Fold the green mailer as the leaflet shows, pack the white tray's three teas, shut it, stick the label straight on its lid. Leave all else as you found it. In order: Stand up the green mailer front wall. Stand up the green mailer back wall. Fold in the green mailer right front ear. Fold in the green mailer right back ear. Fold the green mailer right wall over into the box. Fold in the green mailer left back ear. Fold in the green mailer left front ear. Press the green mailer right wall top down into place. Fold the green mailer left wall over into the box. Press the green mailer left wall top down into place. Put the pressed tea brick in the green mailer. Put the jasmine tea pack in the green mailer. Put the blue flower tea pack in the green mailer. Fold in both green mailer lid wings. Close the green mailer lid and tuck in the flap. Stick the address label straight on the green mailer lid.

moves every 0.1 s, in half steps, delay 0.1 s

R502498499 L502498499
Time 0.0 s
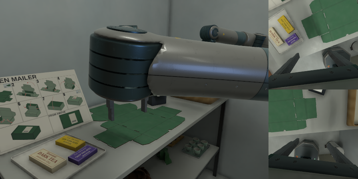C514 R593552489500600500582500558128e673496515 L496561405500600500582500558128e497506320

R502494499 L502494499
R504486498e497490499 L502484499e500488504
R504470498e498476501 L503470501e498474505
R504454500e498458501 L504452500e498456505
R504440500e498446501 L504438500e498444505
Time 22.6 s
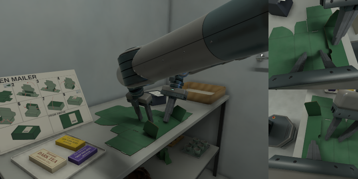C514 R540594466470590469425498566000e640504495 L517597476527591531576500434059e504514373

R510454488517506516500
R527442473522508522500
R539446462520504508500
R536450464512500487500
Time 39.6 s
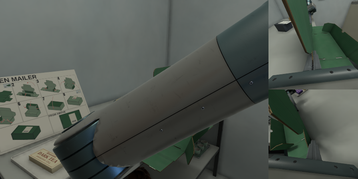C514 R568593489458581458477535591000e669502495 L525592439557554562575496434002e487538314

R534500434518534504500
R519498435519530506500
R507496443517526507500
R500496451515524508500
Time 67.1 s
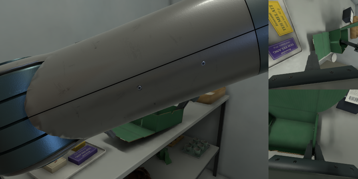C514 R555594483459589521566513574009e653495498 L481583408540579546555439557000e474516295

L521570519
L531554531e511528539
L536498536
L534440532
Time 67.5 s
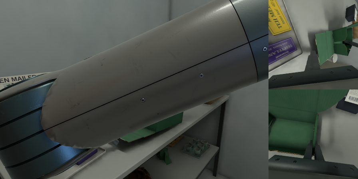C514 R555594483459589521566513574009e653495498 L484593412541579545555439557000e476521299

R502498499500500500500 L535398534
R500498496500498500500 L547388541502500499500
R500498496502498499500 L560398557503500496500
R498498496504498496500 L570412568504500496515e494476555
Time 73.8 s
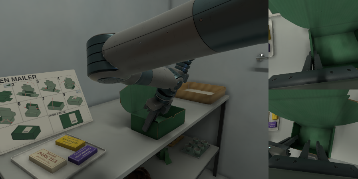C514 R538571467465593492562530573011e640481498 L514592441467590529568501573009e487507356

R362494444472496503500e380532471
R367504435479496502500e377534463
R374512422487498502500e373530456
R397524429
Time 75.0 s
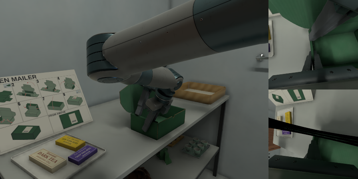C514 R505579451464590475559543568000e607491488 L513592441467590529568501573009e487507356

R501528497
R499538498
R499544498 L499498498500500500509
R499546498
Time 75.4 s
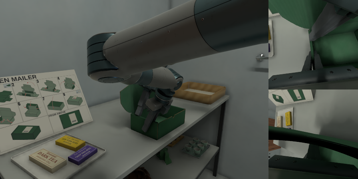C514 R505579451463589474559544568000e607492488 L513593441467590529568501573010e487507356

hold
hold
hold
hold
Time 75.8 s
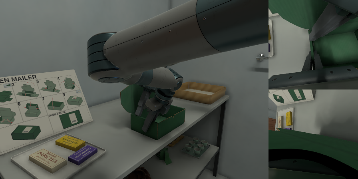C514 R505579450463589473558545568000e608493488 L513593441467590529568501573010e487507356

R502540499
R503524501
R503506501
R502502499e492488497
Re492488497
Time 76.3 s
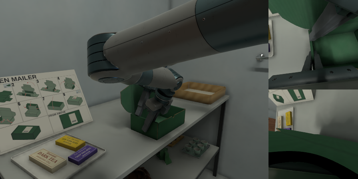C514 R505579451463589473558544568000e608493488 L513593441467590529568501573010e487507356

hold
hold
hold
R501488497 L501498497499500503490
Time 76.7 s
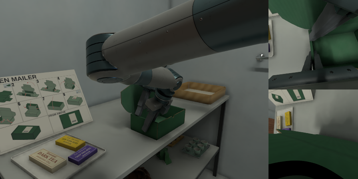C514 R505579451464590475559543568000e607491488 L513593441467590529568501573010e487507356

R507474501503498501500 L501498497499500503518
R534456514505486506500
R566444529508474512500 L503492496500500500500
R592448545510462515500 L516458487498496496500
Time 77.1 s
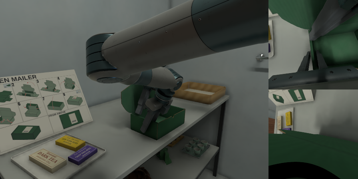C514 R506577451464590475558542570000e609489489 L513593441467590529568502573028e487507356

R604456555511458517500e617486537 L529420474496494493500e487456502
R605472566511456517500e619494532 L531390460494490492500e480438496
R604482573513456516500 L520386450493490490540e471430483
R601490577513454516500 L476412443492490488540
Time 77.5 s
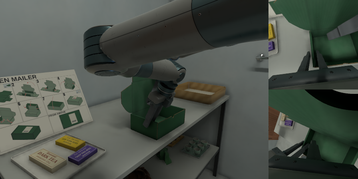C514 R521569460461588472537542582000e627486496 L516583438468591527566501575028e485502356

R601494577513454518500 L430446437492490488540
R602494574512454519500 L393474430492490488521
R605490571512456519536 L377486430494490487500e449480394
R610482559511456517500 L375492429494490487500e453476394
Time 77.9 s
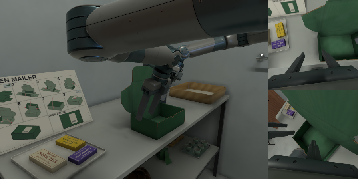C514 R537568473460586468511539591000e646488498 L509572429473594521562500579078e478494346

R614474548513456518500 L376494426495490489500
R620470538513454518500e603490491 L382496421495490489500
R620468534513454518500 L386498412495490489500
R621466531513454516500 L392500404493490490500
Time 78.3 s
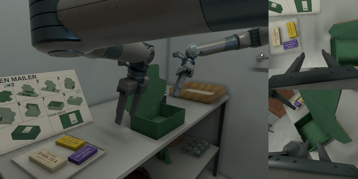C514 R555565482460584464485532593036e665488498 L489571418478596517558499582078e471490329

R621466531511454517500 L394504401493490490500
R621464531511454517500 L394504401493490490500e486490402
R622466533512456519500 L394504401495490489500e491492411
R623464530513456518500 L394502401495490489500e495492413
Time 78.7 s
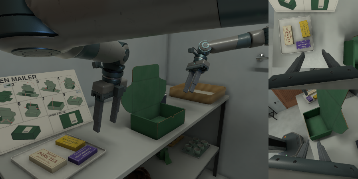C514 R574560488461583460459524588036e682486495 L472572402483598512553499585078e468489312

R623466530513456518500 L394504401493490490500e498496420
R623464530513454516500 L393504399493490490500e500492428
R615468529511456517500 L393504399493490490500
R584476520508468512500 L394504401493490490500
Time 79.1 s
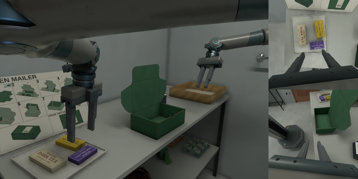C514 R594554493463582456437512577036e696483490 L455572387489599508548499588078e467488298

L394504401494490492500
L394504401494490492500
R504498498 L393504399495490489500e504498469
L394504401495490489500e500498487
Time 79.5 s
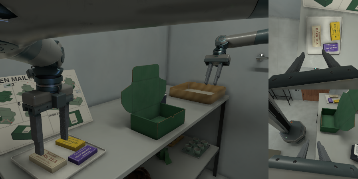C514 R604551496464581454427506568036e702482487 L438573371494600504543499590078e468488289

L400502407494490492500
L428502433496492496500
L461498462
hold
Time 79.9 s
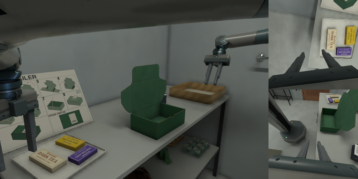C514 R604552496465582454427506568036e702482487 L422574357500600501538499592078e468487286

hold
hold
hold
B500500495
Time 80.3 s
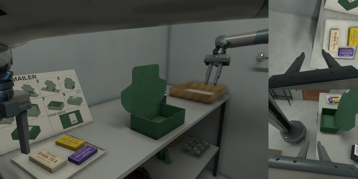C514 R604552496465582454427506568036e702482487 L420574355500600500537500593078e468487286

B500500480
B500500462
B500500450
B500500449
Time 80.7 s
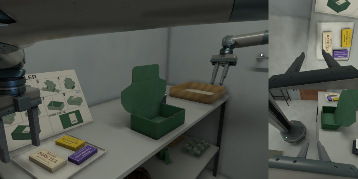C514 R616551497462582457432506573036e710482482 L422574370500600500544500590078e466487294

B500500457
B500500475
hold
hold
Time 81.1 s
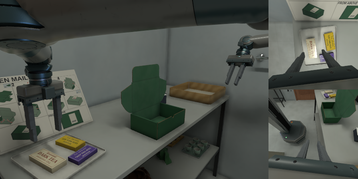C514 R634552498457581461440506580036e728482471 L427574391499600500553501585078e462487315

hold
hold
hold
hold
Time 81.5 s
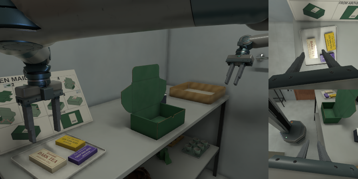C514 R633552497457582461440506579036e728482471 L427574391500600500553500585078e462487314

hold
hold
L500528496
L500558491
L501584488
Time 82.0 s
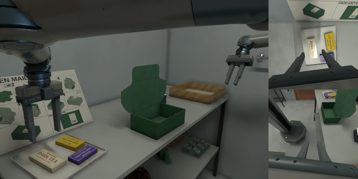C514 R633552497457582461440506579036e728482471 L427574391500600500553500585078e462488314

L499590489
L500580491
L500568496
L500558496
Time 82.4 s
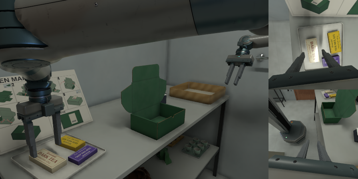C514 R633552498457582461440506579036e728482471 L427588389500600500553500585078e463494316

L501550497
L501534497e504514516
hold
L501506497500498500500
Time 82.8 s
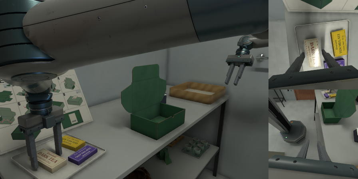C514 R633552497457582461440506579036e728482471 L427597389500600500553500585078e464499318

hold
hold
L501498497500500500497
hold
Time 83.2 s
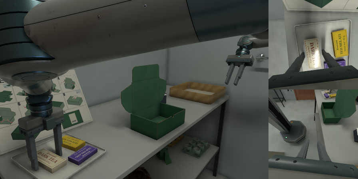C514 R633552497457582461440506579036e728482471 L427598389500600500552500585078e464499318

L499498498500500500497
hold
L500498500500500500497
L502498499
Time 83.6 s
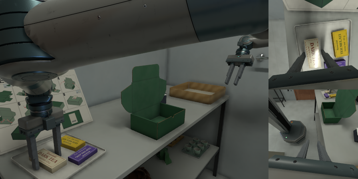C514 R633552497457582461440506579036e728482471 L427598389500600500552500585072e464499318

L502498499501500502497
hold
L501498497500500500497
hold
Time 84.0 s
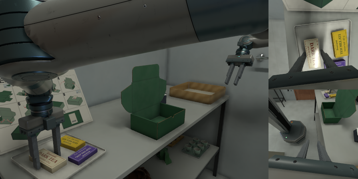C514 R633552498457582461440506579036e728482471 L427598389499600500553500585065e464499318

L501498497500500500497
hold
L501498497500500500497
hold
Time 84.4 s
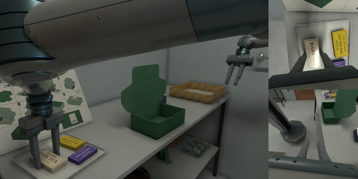C514 R633552498457582461440506579036e728482471 L427598389500600500553500585059e464499318

L502498499500500500497
hold
L502492499
L501456497
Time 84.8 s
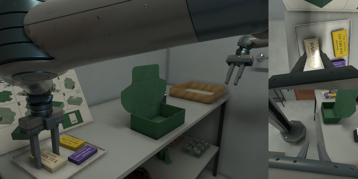C514 R633552497457582461440506579036e728482471 L427598389500600500553500585056e464499318

L499420498
L499418498
L502446499
hold
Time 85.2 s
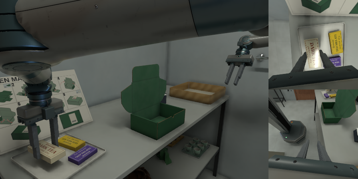C514 R633552497457582461440506579036e728482471 L427588389499600500553500585056e463495316

hold
hold
hold
L531470518500502500500
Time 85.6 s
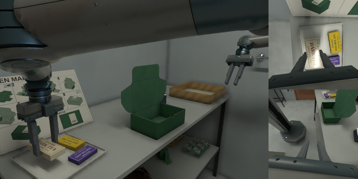C514 R633552498457582461440506579036e728482471 L427587389500600500552500585056e463494315

L563446540500504500500e498476514
L590428558502506499500e496466520
L603430562500506500500e498468528
L615448556500506500500e499476530
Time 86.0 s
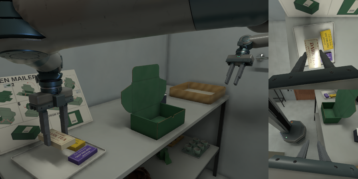C514 R633552497457582461440506579036e728482471 L438578397499600500555500584056e462489317

L626466551500506500500
L633480547499506498500
L637488545501506497500
L639490545501506497500
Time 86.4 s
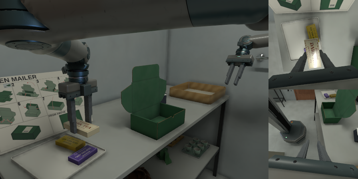C514 R633552497457582461440506579036e728482471 L456574404499600500557501582056e462487320

L638490543501506497500e508502556
L638490543500506500500e511500566
L635490546500506500500e514502572
L631492555500506500500e520502589
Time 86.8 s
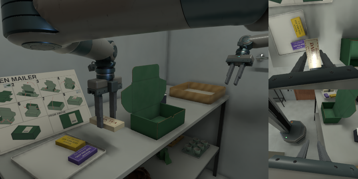C514 R633552498457582461440506579036e728482471 L477572412499600500560501580056e463488328

L622494569501508497500
L611496583
L601498595499506498500
L599500603500506500500
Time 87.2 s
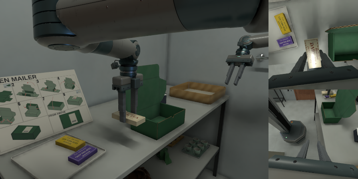C514 R633552498457582461440506579036e728482471 L497572424499600500562500578056e467488342

L596500606500506500500e561512626
L596500606502506499500e566508623
L594498607502506499500e574508620
L596500606502506499500e579506617
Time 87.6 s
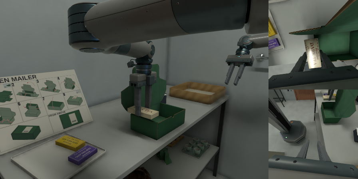C514 R633552498457582461440506579036e728482471 L512572441500600499565501576056e476490362

L596500606502506499500
L595506605
L594512603503504501500
L586532591
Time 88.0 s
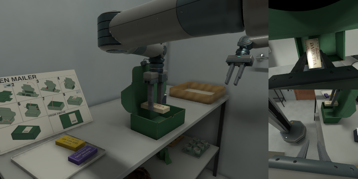C514 R633552498457582461440506579036e728482471 L527573459500600499567501574056e489491381

L574556577
L547588550e577554551
L524610526e557562529
L504600509
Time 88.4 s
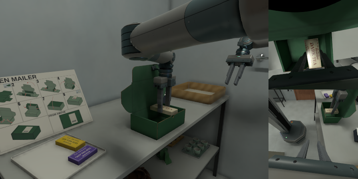C514 R633552498457582461440506579036e728482471 L539583471500600499568501573056e503497393

L494576501
L494550501
L494536501
L496524500
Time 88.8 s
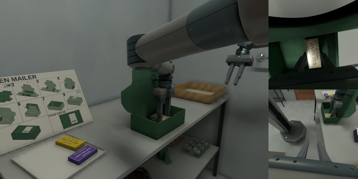C514 R633552498457582461440506579036e728482471 L538596472500600500568500573056e508505395

hold
hold
hold
L498500496500500500512
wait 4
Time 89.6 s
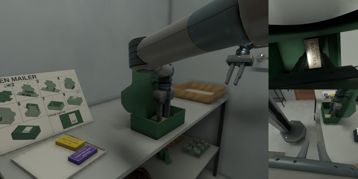C514 R633552498457582461440506579036e728482471 L538598472500600500568500573056e509507395

hold
L501492497
L504454496
L509408491
